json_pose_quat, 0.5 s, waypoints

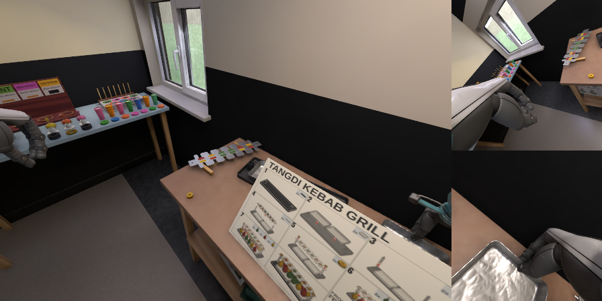R 383 -624 31, -13 18 -97, 53 -82 -22, 0, tips 15 38 125, 21 54 127, 4 54 126. L 491 370 333, 0 0 -100, -100 0 0, 10, tips 15 -35 125, 21 -59 125, 4 -59 125. Base. Head -6 36. Camera 150 -9 572, 80 -8 -59, -10 -99 0
{"right": {"position": [0.383, -0.624, 0.031], "rotation": [0.107, -0.952, -0.283, 0.034], "gripper": 0.000, "thumb": [0.015, 0.038, 0.125], "index": [0.021, 0.054, 0.127], "middle": [0.004, 0.054, 0.126]}, "left": {"position": [0.491, 0.370, 0.333], "rotation": [0.001, 0.707, -0.708, 0.001], "gripper": 0.010, "thumb": [0.015, -0.035, 0.125], "index": [0.021, -0.059, 0.125], "middle": [0.004, -0.059, 0.125]}, "base": [0.000, 0.000, 0.000], "head": [-0.101, 0.635]}

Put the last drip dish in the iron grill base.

{"right": {"position": [0.383, -0.624, 0.077], "thumb": [0.016, 0.049, 0.120], "index": [0.021, 0.048, 0.124], "middle": [0.004, 0.052, 0.124]}}
